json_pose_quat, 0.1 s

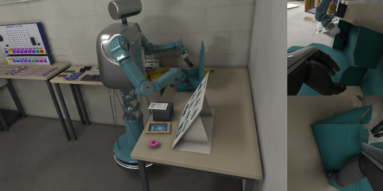R 501 -7 22, 66 -12 -74, 1 99 -16, 4, tips 19 37 123, 21 56 124, 4 55 123. L 500 276 98, 57 -22 -79, 3 97 -25, 30, tips 15 -24 124, 21 -69 125, 4 -69 125. Base. Camera 462 -1526 811, -19 86 -47, 98 16 -12
{"right": {"position": [0.501, -0.007, 0.022], "rotation": [0.354, -0.026, 0.932, -0.076], "gripper": 0.004, "thumb": [0.019, 0.037, 0.123], "index": [0.021, 0.056, 0.124], "middle": [0.004, 0.055, 0.123]}, "left": {"position": [0.500, 0.276, 0.098], "rotation": [0.296, -0.024, 0.947, -0.125], "gripper": 0.030, "thumb": [0.015, -0.024, 0.124], "index": [0.021, -0.069, 0.125], "middle": [0.004, -0.069, 0.125]}, "base": [0.000, 0.000, 0.000]}

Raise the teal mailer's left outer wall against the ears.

{"right": {"position": [0.498, -0.047, 0.014], "rotation": [0.367, -0.035, 0.926, -0.077], "gripper": 0.000, "thumb": [0.019, 0.059, 0.114], "index": [0.020, 0.044, 0.119], "middle": [0.004, 0.051, 0.121]}, "left": {"position": [0.489, 0.273, 0.091], "rotation": [0.264, -0.080, 0.946, -0.172]}}
